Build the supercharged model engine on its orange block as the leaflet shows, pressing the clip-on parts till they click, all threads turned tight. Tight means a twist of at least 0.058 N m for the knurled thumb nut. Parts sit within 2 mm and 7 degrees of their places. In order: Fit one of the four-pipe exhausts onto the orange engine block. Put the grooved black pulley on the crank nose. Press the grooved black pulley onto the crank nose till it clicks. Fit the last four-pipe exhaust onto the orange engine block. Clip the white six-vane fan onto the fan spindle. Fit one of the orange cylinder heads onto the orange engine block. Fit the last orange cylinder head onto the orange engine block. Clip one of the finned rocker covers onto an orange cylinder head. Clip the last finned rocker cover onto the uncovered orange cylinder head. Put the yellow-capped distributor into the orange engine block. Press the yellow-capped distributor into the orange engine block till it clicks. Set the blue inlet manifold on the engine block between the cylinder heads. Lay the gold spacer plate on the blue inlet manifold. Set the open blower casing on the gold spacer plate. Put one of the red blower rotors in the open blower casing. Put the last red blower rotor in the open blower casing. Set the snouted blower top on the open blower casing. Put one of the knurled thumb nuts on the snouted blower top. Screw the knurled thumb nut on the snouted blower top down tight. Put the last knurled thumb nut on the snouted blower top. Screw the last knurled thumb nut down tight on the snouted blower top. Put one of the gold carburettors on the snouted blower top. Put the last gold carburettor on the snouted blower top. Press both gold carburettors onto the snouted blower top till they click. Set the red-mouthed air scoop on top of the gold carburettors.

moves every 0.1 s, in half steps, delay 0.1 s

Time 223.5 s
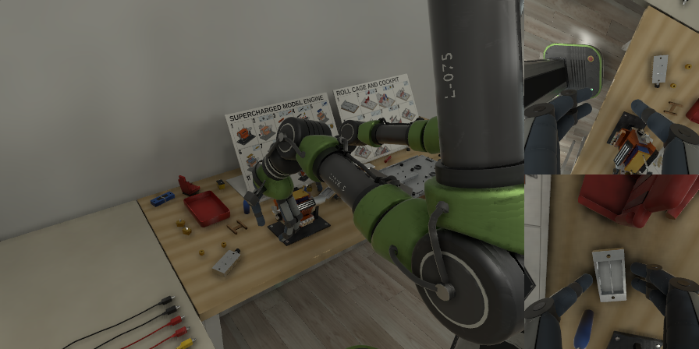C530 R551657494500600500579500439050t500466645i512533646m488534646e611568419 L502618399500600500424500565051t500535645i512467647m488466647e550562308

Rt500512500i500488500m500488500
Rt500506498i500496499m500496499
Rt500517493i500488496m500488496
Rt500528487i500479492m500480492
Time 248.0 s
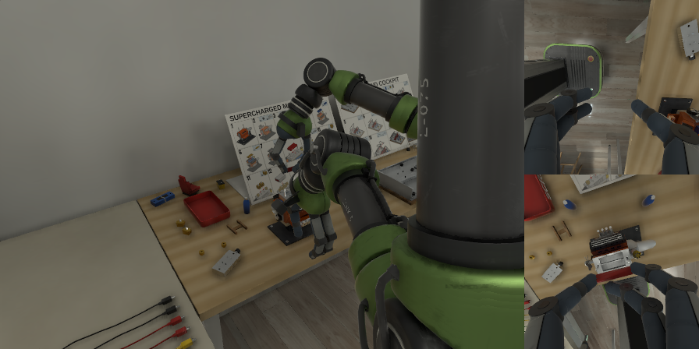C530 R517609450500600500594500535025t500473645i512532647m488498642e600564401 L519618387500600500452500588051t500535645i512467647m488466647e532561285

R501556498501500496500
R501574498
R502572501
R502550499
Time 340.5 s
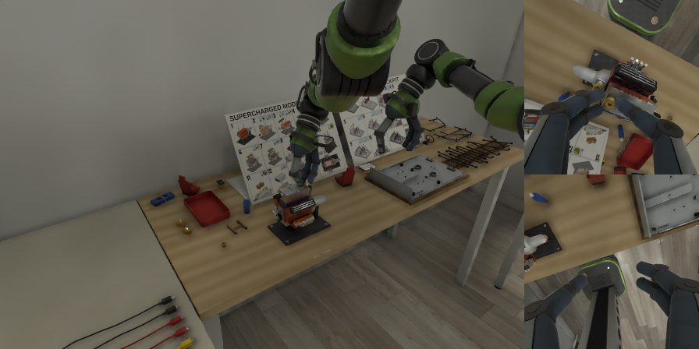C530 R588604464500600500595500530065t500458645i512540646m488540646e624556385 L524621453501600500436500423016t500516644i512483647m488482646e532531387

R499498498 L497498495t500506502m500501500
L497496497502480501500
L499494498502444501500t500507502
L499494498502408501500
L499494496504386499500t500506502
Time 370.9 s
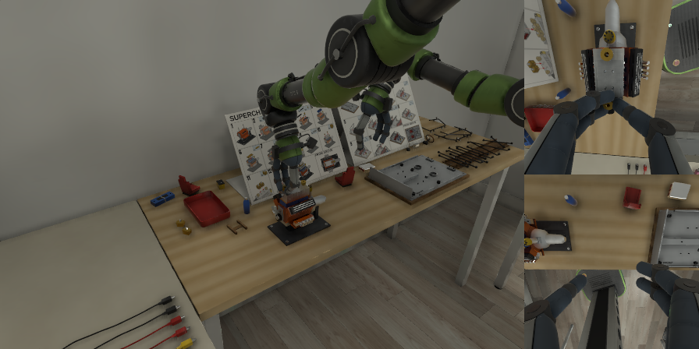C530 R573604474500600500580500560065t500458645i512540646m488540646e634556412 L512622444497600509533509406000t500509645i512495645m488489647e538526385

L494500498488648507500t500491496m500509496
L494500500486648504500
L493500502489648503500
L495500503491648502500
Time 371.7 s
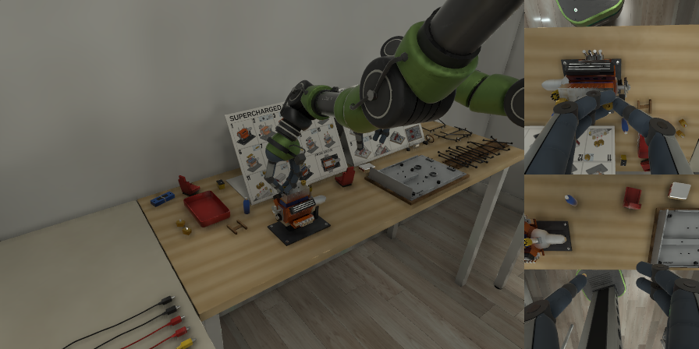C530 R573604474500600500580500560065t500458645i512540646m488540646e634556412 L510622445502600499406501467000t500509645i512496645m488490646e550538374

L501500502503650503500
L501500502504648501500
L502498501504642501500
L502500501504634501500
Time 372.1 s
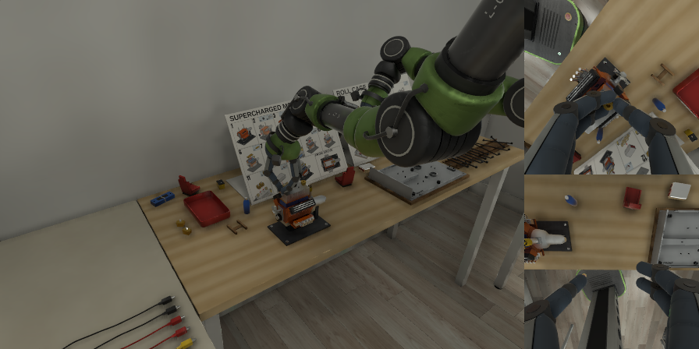C530 R573604474500600500580500560065t500458645i512540646m488540646e634556412 L510622445501600498410502544000t500509645i512497644m488490646e554546360

L502498501506604502500
L500498500506566502500
hold
L501498498
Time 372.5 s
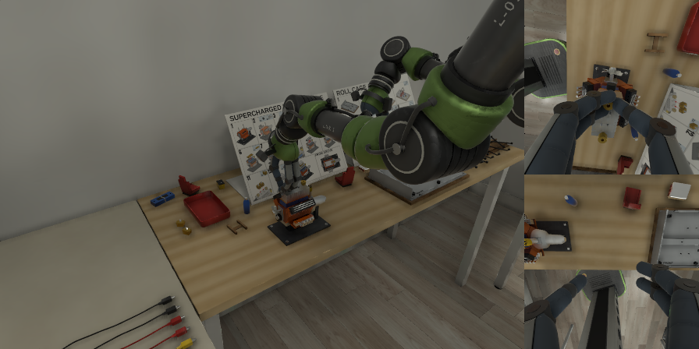C530 R573604474500600500580500560065t500458645i512540646m488540646e634556412 L510622446500600499444501583000t500509645i512497644m488490646e554549354

hold
hold
Li500502499
L501496496502492501500t500493497i500499500m500506498
L502492494500462500500t500500499i500494501m500500499
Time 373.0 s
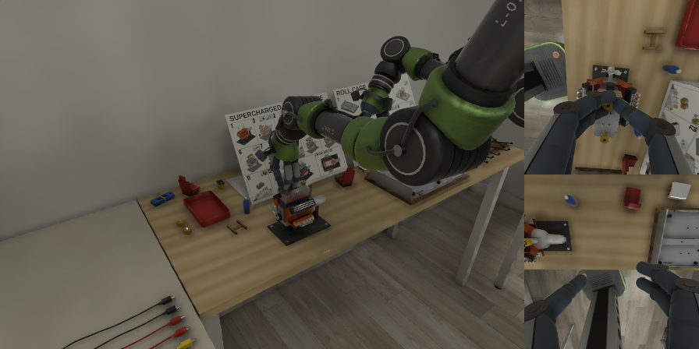C530 R573604474500600500580500560065t500458645i512540646m488540646e634556412 L510622446500600499447500585000t500509645i512497644m488490646e554549353

L504490493500424500500t500507500i500489502m500495500
L504490495501390498500t500508500i500488502m500494500
L501492496502370501500t500507500i500489501m500494500
L499494498501360502500i500495500m500497500
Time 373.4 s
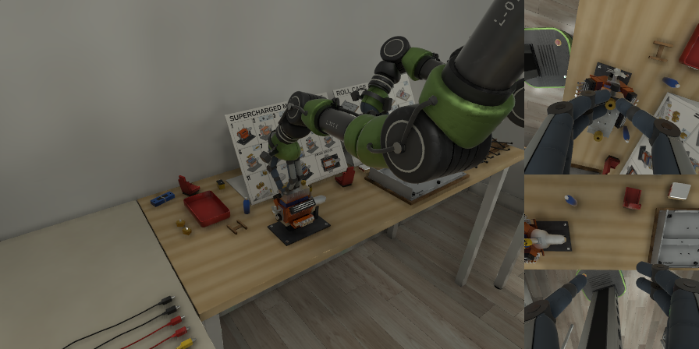C530 R573604474500600500580500560065t500458645i512540646m488540646e634556412 L511621445501600498425502566011t500515645i512488646m488486646e555549355

L498494499501354504500t500501500i500499500m500499500
L498494501501352504500
L498496501501352504500t500499500m500504499
L496498499501352502500m500506499
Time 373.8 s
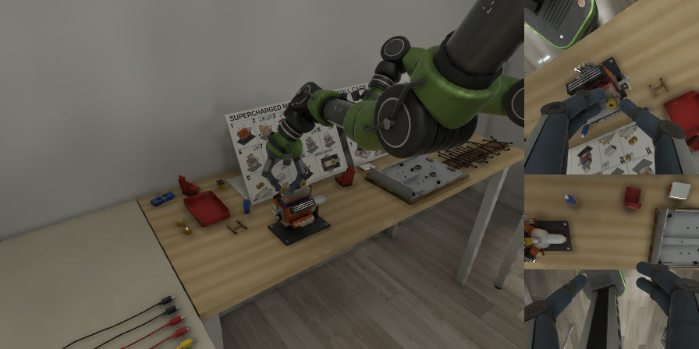C530 R573603474500600500580500560065t500458645i512540646m488540646e634555412 L511621445502600500400502497021t500519645i512483646m488479648e553544365

L499498498501352502500
L500496494504352501500m500507498
L502494492508352500500m500503499
L503494490511352499500m500501500
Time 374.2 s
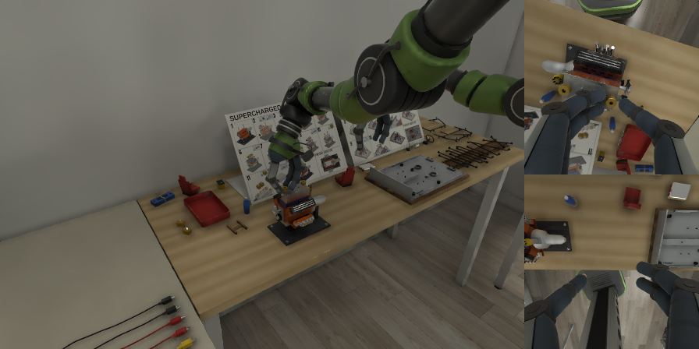C530 R573604474500600500580500560065t500458645i512540646m488540646e634556412 L511621445500600502431502427017t500518645i512484646m488484647e548533380

L505494491511352497500m500499500
L504494493510352493500i500499501
L504494495511352491500m500499500
L503496497510352488500
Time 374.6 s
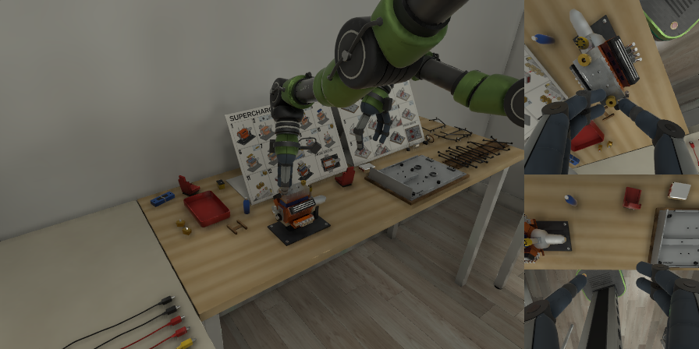C530 R573604474500600500580500560065t500458645i512540646m488540646e634556412 L511621445496600507503507400017t500518645i512484646m488484646e542526386

L503498497504354487500
L503498497498354485500
L501496498494354484500
L502496501494352486500
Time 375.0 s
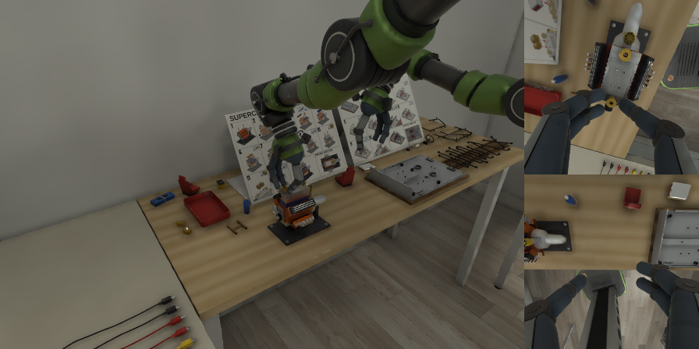C530 R573604474500600500580500560065t500458645i512540646m488540646e634556412 L511621445495600507572508431017t500518645i512484647m488484646e536526383

L500496500493352488500
L502496499495352490500
L502496499498352493500
L502496499501352496500
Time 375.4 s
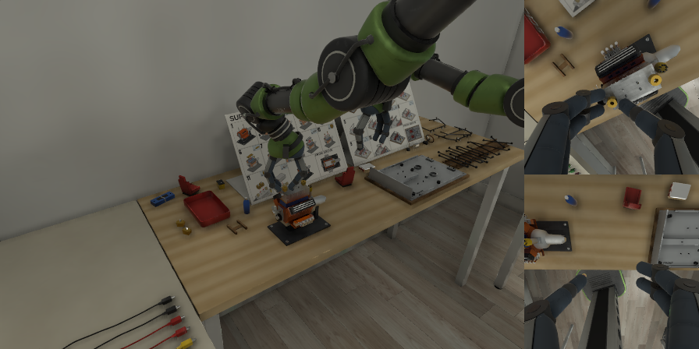C530 R573604474500600500580500560065t500458645i512540646m488540646e634556412 L511620445498600501600502502017t500518645i512484647m488484646e536533375

L502496499502352499500
L502500499502352499500
L502504499504354499500
L502504501504384501500
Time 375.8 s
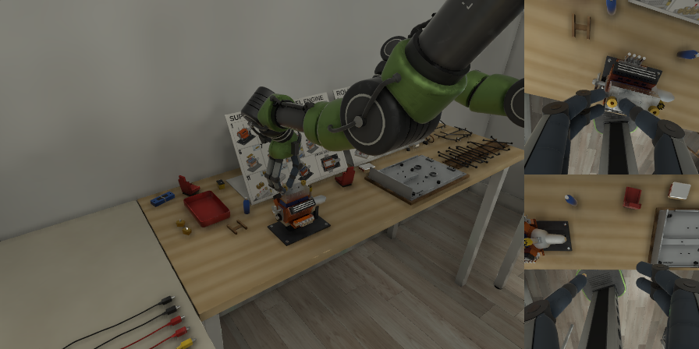C530 R573604474500600500580500560065t500458645i512540646m488540646e634556412 L511620445500600498569501572017t500518645i512484647m488484646e543543362

L502502501504426501500
hold
L500498500
hold
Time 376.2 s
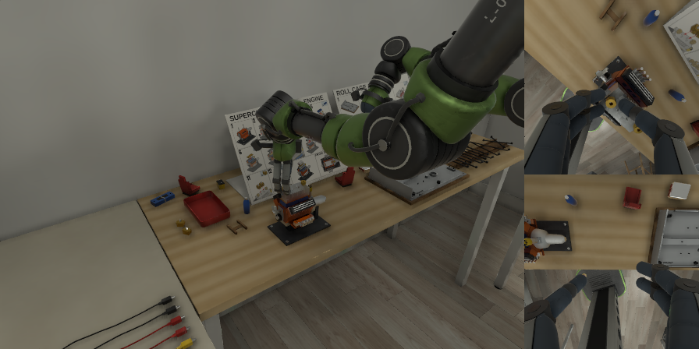C530 R573604474500600500580500560065t500458645i512540646m488540646e634556412 L511621446500600499526500597017t500518645i512484647m488484646e548548355

hold
L500502500t500499501i500502500m500501501
L500504500t500496501i500506500m500504501
Lm500505500
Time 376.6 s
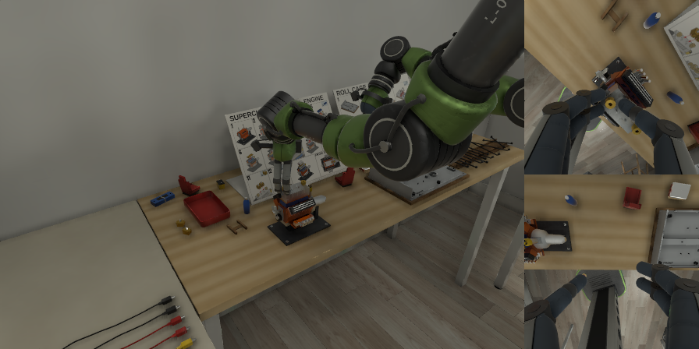C530 R573604474500600500580500560065t500458645i512540646m488540646e634556412 L511621446500600500524500597014t500516646i512485647m488484647e549548355

L502502501502508501500t500494500i500506500m500506500
L502500499500544500500t500494500i500506500m500506500
L503498497500586500500t500494500i500506500m500501500
L503498497500620500500t500498499i500502499m500503499
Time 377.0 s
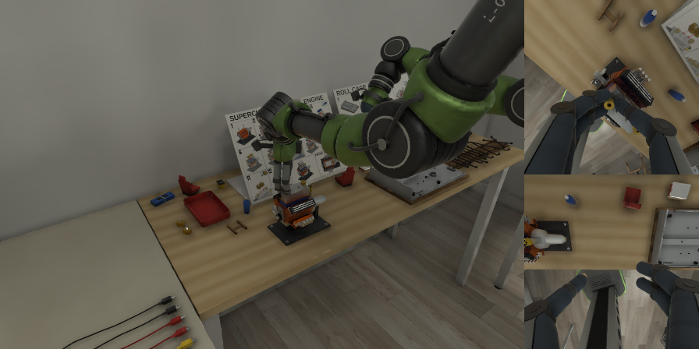C530 R573604474500600500580500560065t500458645i512540646m488540646e634556412 L511621446500600500534500594004t500511646i512491647m488489648e548547356

L504500495500638500500t500494497i500503498m500505498
L506500495501644498500t500491495i500505496m500508496
L504498493501648498500t500490495i500506497m500509496
L504498493502648501500m500508497
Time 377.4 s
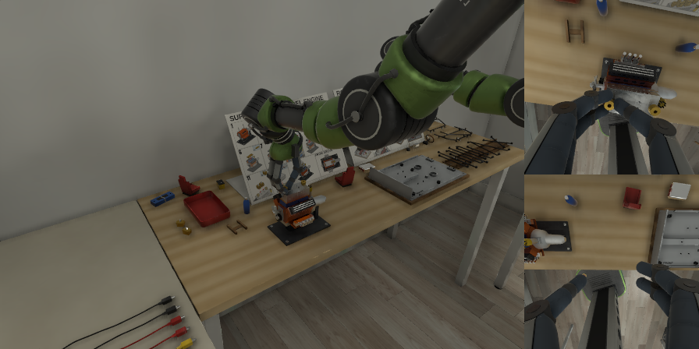C530 R573604474500600500580500560065t500458645i512540646m488540646e634556412 L512622446499600500587501549001t500510645i512493646m488490647e541541365

L503498490505648504500
L503498490507648506500
L501498490508648509500
L499498489505648512500
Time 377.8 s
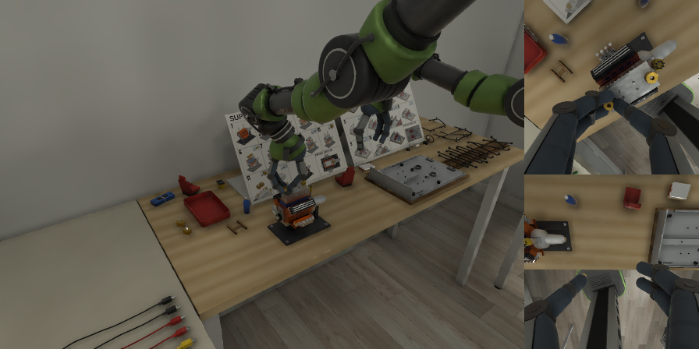C530 R573604474500600500580500560065t500458645i512540646m488540646e634556412 L512622445497600505596504474000t500510645i512495645m488490647e535531377

L499498489502648513500
L496498491498648514500
L496498493493648510500
L493498494489648509500
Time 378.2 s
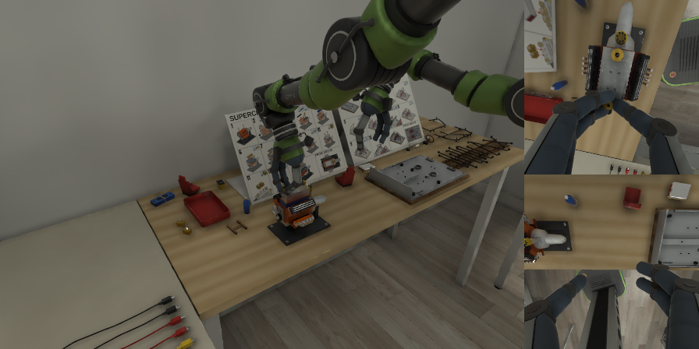C530 R573604474500600500580500560065t500458645i512540646m488540646e634556412 L512622444497600509550510414000t500509644i512495645m488490647e537526384

L493498496487648509500
L492498498488648507500
L494498500486648504500
L494498500489648503500
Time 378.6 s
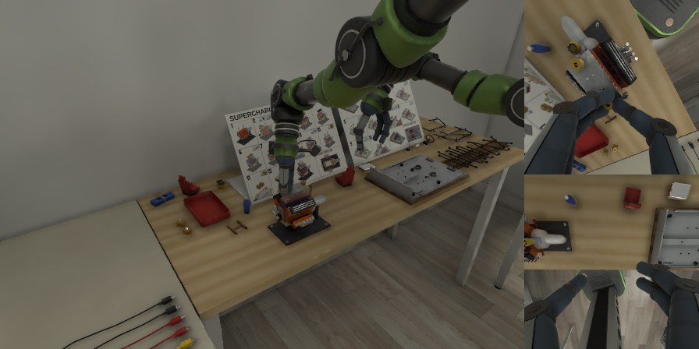C530 R573604474500600500580500560065t500458645i512540646m488540646e634556412 L511622444499600505474505404000t500509644i512495645m488490647e543526386

L496498501491648504500
L496500501495648503500
L496498501497648503500
L498498501499648504500
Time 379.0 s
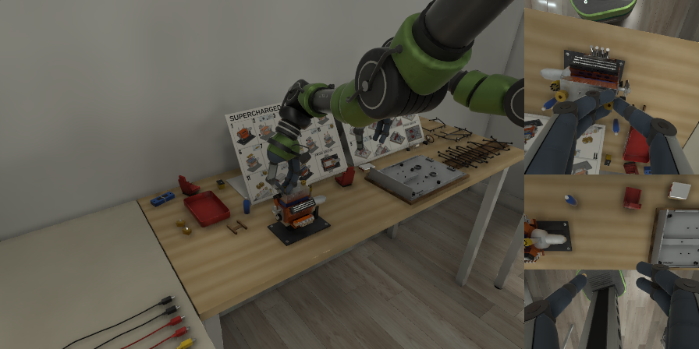C530 R573604474500600500580500560065t500458645i512540646m488540646e634556412 L510622445502600500414502450000t500510644i512495645m488491646e549536377

L498498501501648504500
L499500502503648503500
L499500502503648503500
L502498501503642503500
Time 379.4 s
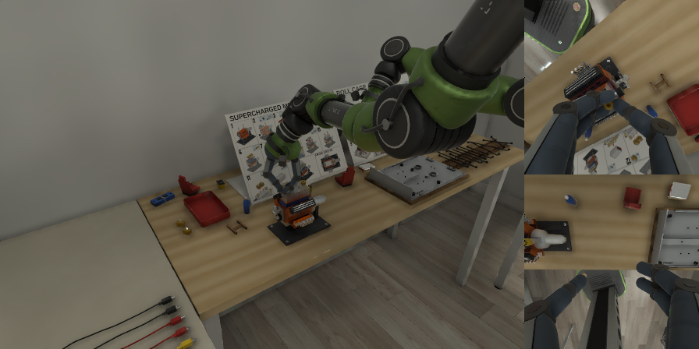C530 R573604474500600500580500560065t500458645i512540646m488540646e634556412 L510622445502600498406502534000t500510645i512495645m488491646e554546360

L502498501503636503500
L500498500505604504500
L500498500506566502500
hold
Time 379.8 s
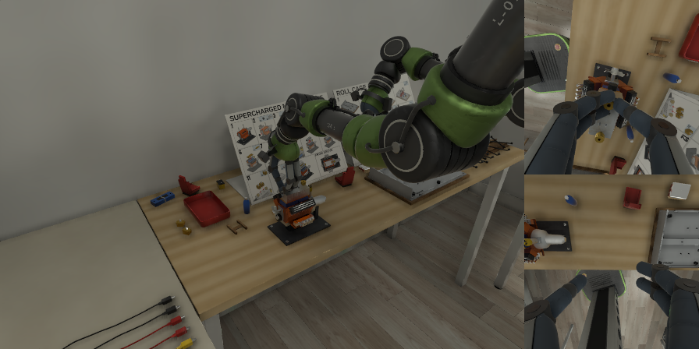C530 R573604474500600500580500560065t500458645i512540646m488540646e634556412 L510622446500600498440501580000t500510645i512496645m488491646e554549354

hold
hold
hold
hold
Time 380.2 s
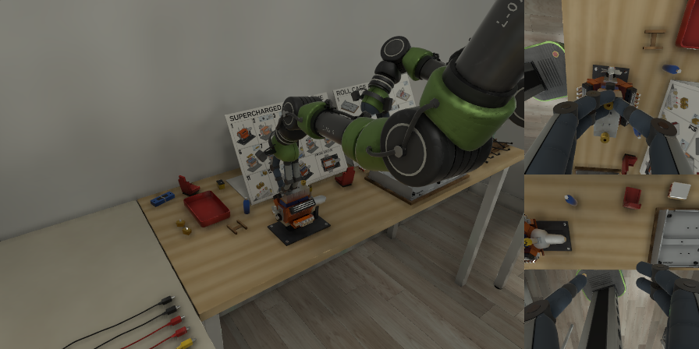C530 R573604474500600500580500560065t500458645i512540646m488540646e634556412 L510622446500600500447500585000t500510645i512496645m488491647e554549353

L501496496500494500500t500494497i500501499m500505497
L502492494500462500500t500500499i500495501m500500499
L502490492500426500500t500506501i500490502m500495500
L504490495500390500500t500507501i500488502m500494500
L501492496499370502500t500506501i500490501m500494500
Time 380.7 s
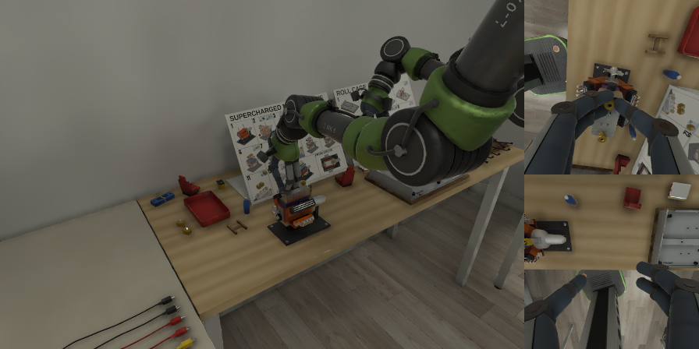C530 R573604474500600500580500560065t500458645i512540646m488540646e634556412 L510621445500600500435501576006t500513645i512492646m488488646e554549353

L501494498499358502500t500504500i500496500m500497500
L498496499499354504500t500501500
L499496504501352504500
L499496510501352504500
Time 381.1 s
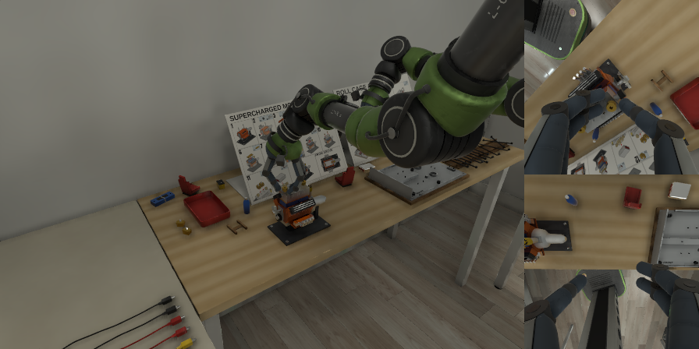C530 R573603474500600500580500560065t500458645i512540646m488540646e634556412 L511621444502600499400502506019t500518646i512483647m488482646e553544365

L499498502499350502500
L501496498501352502500
L502494492506352502500
L503492488508352500500
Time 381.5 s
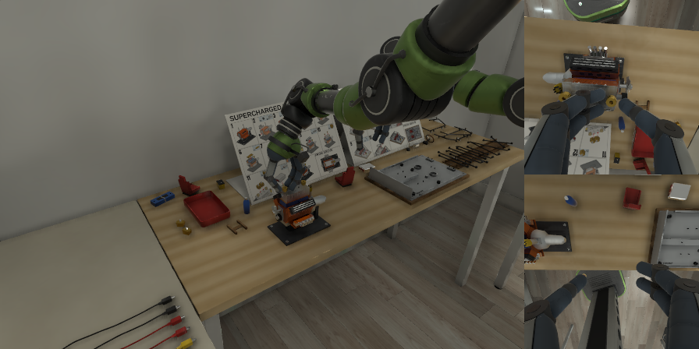C530 R573604475500600500580500560065t500458645i512540646m488540646e634556412 L511621446501600501419501441018t500518646i512483646m488483646e550536377

L503494488511352499500
L503494490511352497500
L504496493510352493500
L504496495511352491500
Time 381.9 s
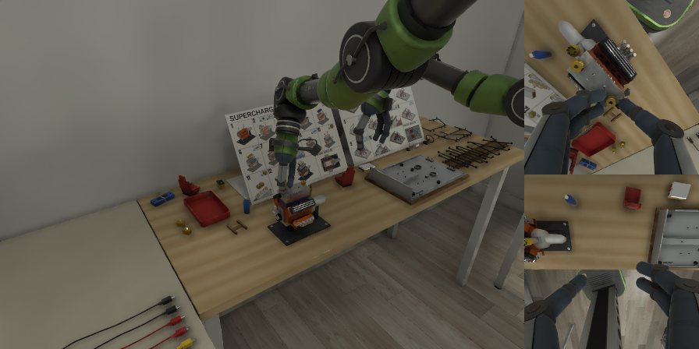C530 R573604474500600500580500560065t500458645i512540646m488540646e634556412 L511620445497600507484506402017t500518646i512484646m488483646e543527385

L504496495508352488500
L503496497504352487500
L503496497498352485500
L501498498494352484500
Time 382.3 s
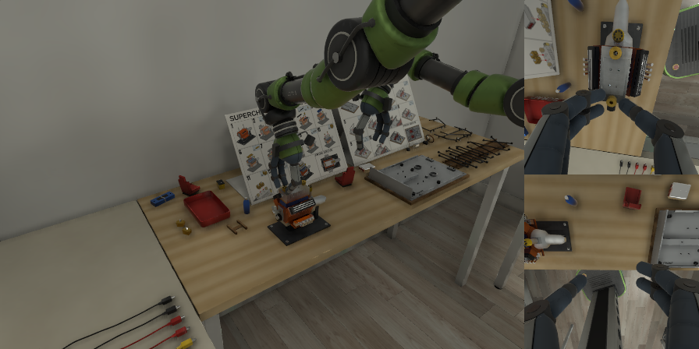C530 R573604474500600500580500560065t500458645i512540646m488540646e634556412 L511620445495600508558510419017t500518646i512484646m488483646e538527383

L502498501494352486500
L500498500493352488500
L502496501495352490500
L502496499498352493500
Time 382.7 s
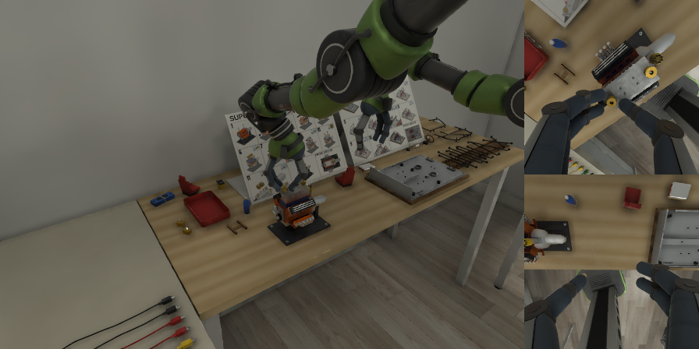C530 R573604474500600500580500560065t500458645i512540646m488540646e634556412 L511620445497600502599503484017t500518646i512484646m488483646e535530378

L503496497501352496500
L503498497502352499500
L502500499504352499500
L502504501504354501500
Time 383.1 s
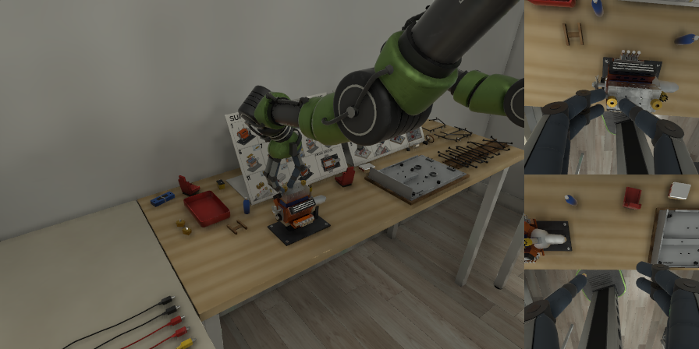C530 R573604474500600500580500560065t500458645i512540646m488540646e634556412 L511620445499600499581501558017t500518646i512484646m488483646e541541364

L502504501504384501500
L502502501504426501500
hold
L500498500
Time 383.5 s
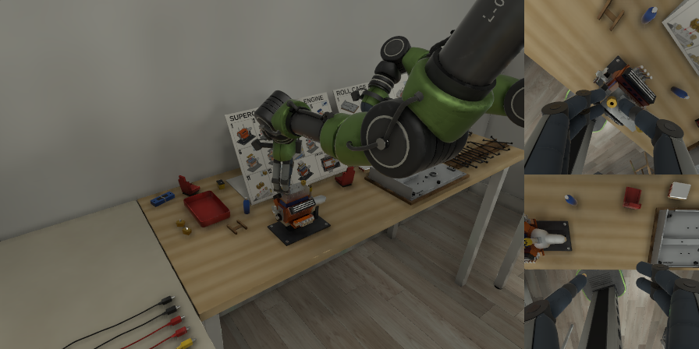C530 R573604474500600500580500560065t500458645i512540646m488540646e634556412 L511621445500600499528501596017t500518646i512484646m488483646e548547355

hold
hold
L500502500t500498500i500501500m500501500
L502504501t500495500i500504500m500504500
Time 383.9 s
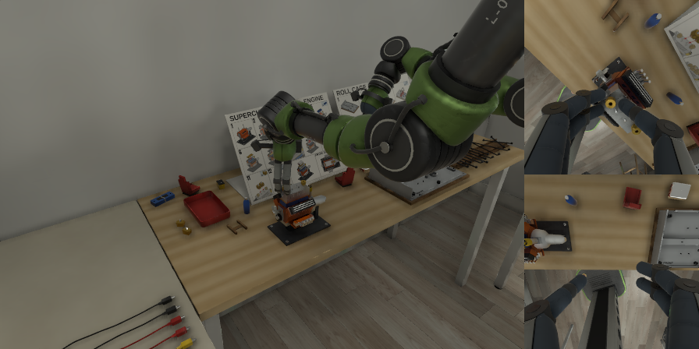C530 R573604474500600500580500560065t500458645i512540646m488540646e634556412 L511621446500600500523500597017t500518646i512484646m488483646e549548354

L501504502t500495500m500504500
L502502501500506500500t500495500i500505500m500504500
L501500498500542500500t500495500i500505500m500504500
L503498497500586500500t500495500i500505500m500504500
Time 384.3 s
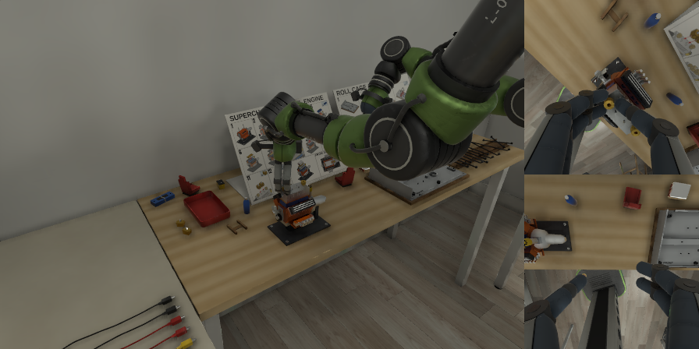C530 R573604474500600500580500560065t500458645i512540646m488540646e634556412 L511622446500600500523500597008t500513646i512488646m488487646e549548355

L504498495500622500500t500499500i500505500m500499500
L504498495501638498500t500500499i500505500m500499500
L504500495501646498500t500495498i500502499m500503499
L506498493501646498500t500491497i500504498m500507498
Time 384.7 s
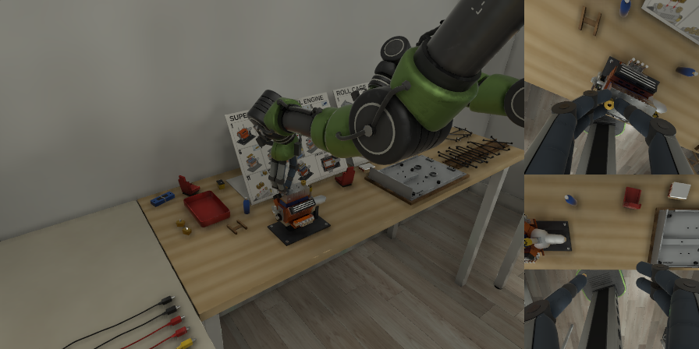C530 R573604474500600500580500560065t500458645i512540646m488540646e634556412 L511621446499600500568501573005t500511646i512492647m488487647e543544362

L507498492502648501500t500489496i500504497m500508497
L505500489503648503500t500489496i500504498m500508497
L501500488507648506500m500509497
L500498487508648509500i500502499
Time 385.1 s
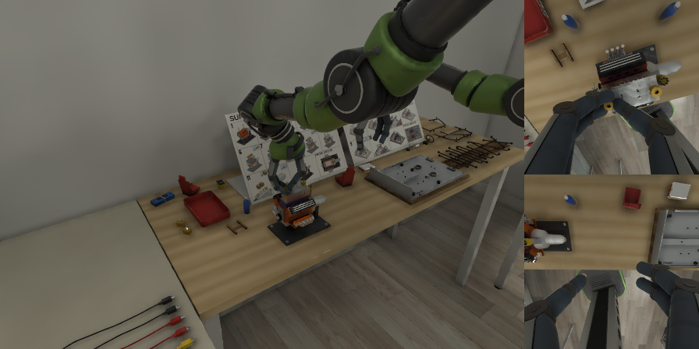C530 R573604474500600500580500560065t500458645i512540646m488540646e634556412 L512622446498600502600502504000t500509645i512496645m488488647e536533375

L500498487505648512500i500501500
L497498489504648514500
L495500490498648514500m500510496
L494500492494648513500
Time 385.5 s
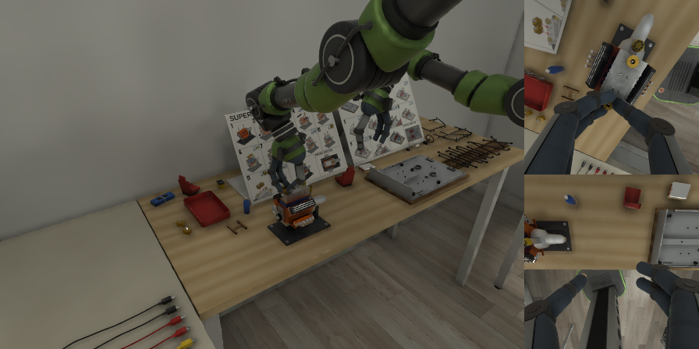C530 R573604474500600500580500560065t500458645i512540646m488540646e634556412 L512622445497600508573508432000t500509645i512496645m488488647e536527382

L492500493490648512500
L490500497489648509500
L490500499486648506500
L491500502486648504500t500492496i500501499m500512495
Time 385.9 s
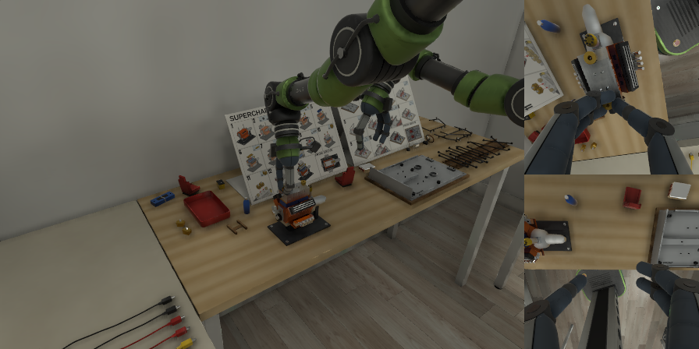C530 R573604474500600500580500560065t500458645i512540646m488540646e634556412 L512622444499600508504508400000t500508645i512496645m488487647e541526386

L493500502488648505500
L493500502491648504500
L495500503494650505500m500509496
L495500503499650504500
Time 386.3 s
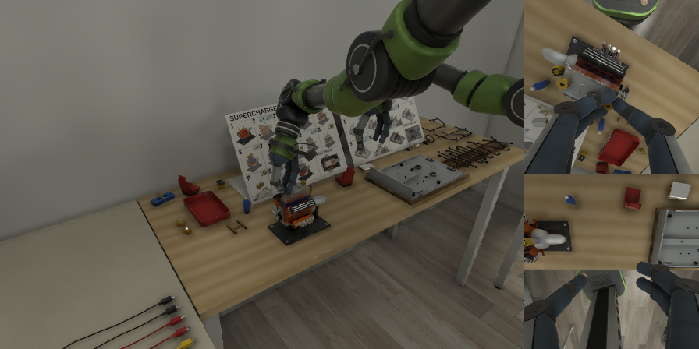C530 R573604474500600500580500560065t500458645i512540646m488540646e634556412 L511622444502600501433502426000t500509645i512497644m488489646e547532381

L497498503501650504500
L499498504503650503500
L499498504503650503500i500499500m500509497
L501498504503648503500
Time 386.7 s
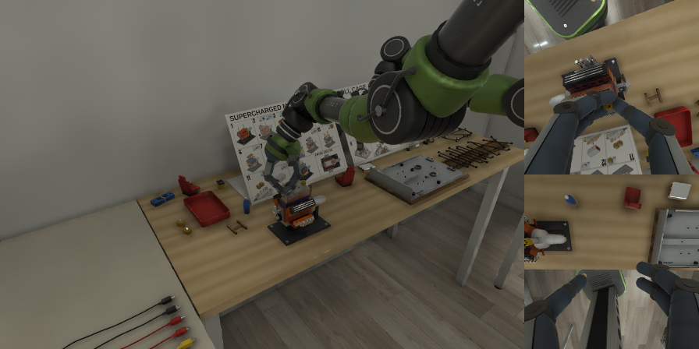C530 R573604474500600500580500560065t500458645i512540646m488540646e634556412 L510622445502600499400502495000t500509645i512497644m488488646e553543367

L501498502503642503500
L503498503505636504500
L504498507508606502500i500502499m500509497
hold
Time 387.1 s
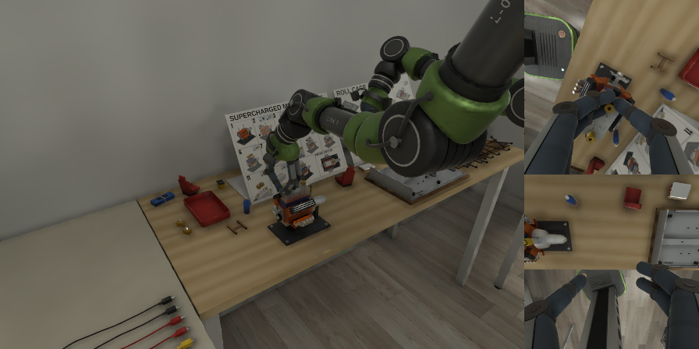C530 R573603474500600500580500560065t500458645i512540646m488540646e634556412 L510622444500600497424502565003t500511646i512496644m488487647e554548356

L509500513506532500500
hold
L511498512
hold
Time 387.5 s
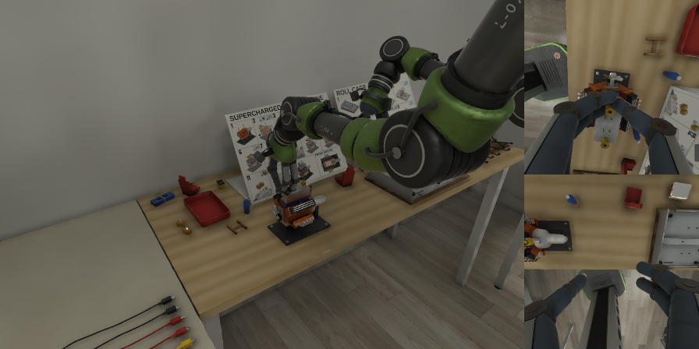C530 R573603474500600500580499560065t500458645i512540646m488540646e634556412 L509622444499600498445501584001t500510645i512498643m488487646e554549353

hold
L514496510t500491496m500509498
L514496510504494499500t500496498m500504499
L516492509504464499500t500501500i500499500m500499500
L516490509504426499500t500502500i500498500m500498500
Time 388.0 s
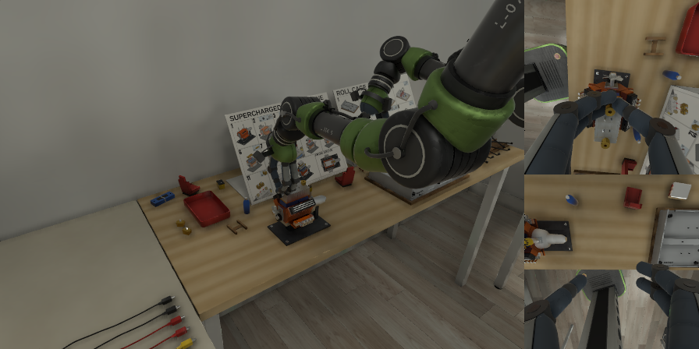C530 R573603474500600500580499560065t500458645i512540646m488540646e634556412 L509622444499600498445501583000t500510645i512498643m488486646e554549353

L514488508504392499500t500503500i500496500m500497500
L512490510504370501500t500504500i500495500m500496500
L506490508504360501500t500505499i500492501
L501494504503354503500t500504499i500491502m500499500
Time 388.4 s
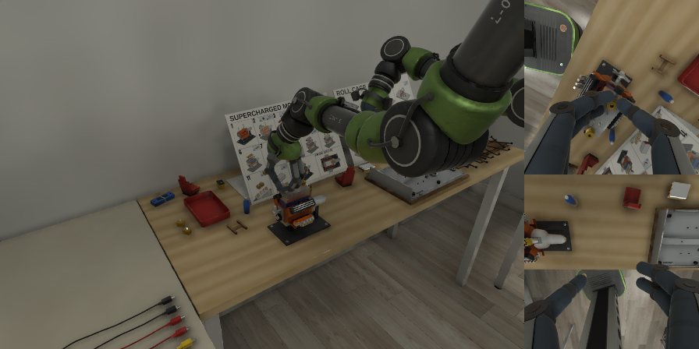C530 R573603474500600500580500560065t500458645i512540646m488540646e634556412 L511621445501600498410502544010t500516646i512493643m488483646e555548357

L498494501503352505500t500503499i500493502m500502500
L496496501501350504500t500501500i500495502
L494494498501350504500t500500501m500505500
L496494499503350505500i500498501m500505499
